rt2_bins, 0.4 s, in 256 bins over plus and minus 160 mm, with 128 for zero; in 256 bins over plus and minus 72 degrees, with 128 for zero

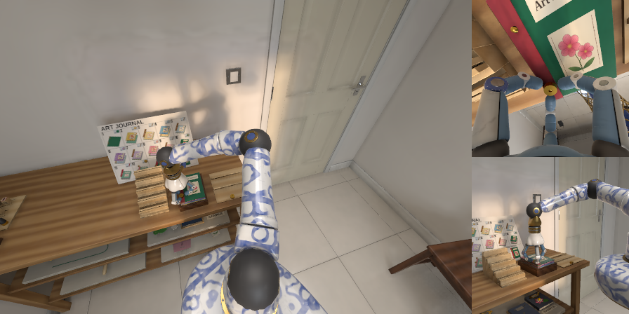R 531 -27 880, 1 -1 -100, -98 -20 0, 28, tips 0 -22 133, 19 11 132, -19 11 133. Base. Camera 2 98 1601, 55 -46 -70, -65 -76 0

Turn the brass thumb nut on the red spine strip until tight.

0 128 128 129 128 128 115 223 128 132 128 124 127 128 131 126 128 128 128 128
